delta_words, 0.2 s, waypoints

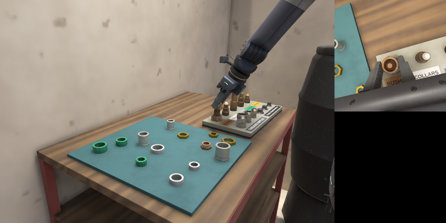R 188 260 851, -39 87 31, 63 0 78, 33. Base. Camera 1168, 0 32 95, 100 0 0

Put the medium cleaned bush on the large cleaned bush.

R down 13 near 1 tipaway 0 close 33 B500500500
